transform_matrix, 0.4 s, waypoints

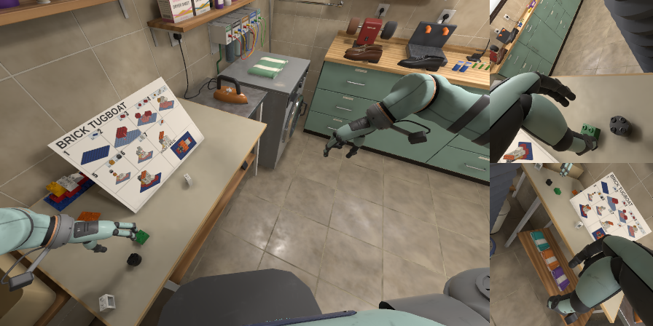R 399 -301 1123, -1 0 -100, 17 98 0, 32, tips 12 9 104, 13 69 105, 5 37 62. L 262 295 1008, 0 0 -100, -36 93 0, 57, tips 13 -5 104, 18 -74 105, 4 -74 105. Base. Camera 80 -8 1502, 64 -7 -77, -11 -99 0
right matrix: -0.985 0.175 -0.007 0.399 0.175 0.985 0.005 -0.301 0.008 0.003 -1.000 1.123; gripper: 0.032; thumb: 0.012 0.009 0.104; index: 0.013 0.069 0.105; middle: 0.005 0.037 0.062
left matrix: -0.932 -0.361 0.003 0.262 -0.361 0.932 -0.004 0.295 -0.001 -0.005 -1.000 1.008; gripper: 0.057; thumb: 0.013 -0.005 0.104; index: 0.018 -0.074 0.105; middle: 0.004 -0.074 0.105
base: 0.000 0.000 0.000

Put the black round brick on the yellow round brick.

right matrix: -0.985 0.175 -0.007 0.399 0.175 0.985 0.005 -0.301 0.008 0.003 -1.000 1.124; gripper: 0.031; thumb: 0.012 0.008 0.104
left matrix: -0.980 -0.201 0.003 0.243 -0.201 0.980 0.003 0.295 -0.004 0.003 -1.000 0.961
